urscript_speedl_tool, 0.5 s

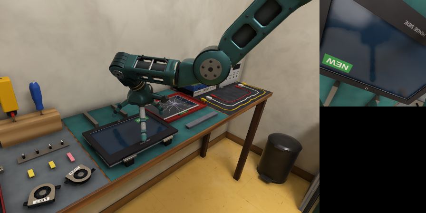R -51 390 625, 0 100 0, -75 0 -67, 148, tips 0 -107 136, 94 54 138, -94 54 138. Base. Camera 1269, 3 45 89, 100 -6 0

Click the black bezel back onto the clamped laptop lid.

speedl(in_tool([0.001, 0.000, 0.047, 0.00, 0.00, 0.00]), a=5)
rq_move(0)
set_thumb([0.000, 0.000, 0.001])
set_index([-0.002, -0.001, 0.000])
set_middle([0.002, -0.001, 0.000])
set_base([0.000, 0.000, 0.000])
